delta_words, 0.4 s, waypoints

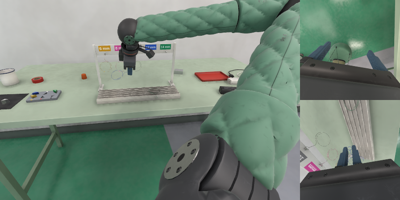R -92 255 688, -11 86 49, 2 50 -87, 13. L -517 245 257, 0 100 0, 46 0 89, 110. Camera 407, 0 52 86, 100 0 0

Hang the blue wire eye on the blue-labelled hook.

R right 68 up 44 away 52 tipaway 16 ccw 37 tipright 27 close 2 L right 0 tipaway 0
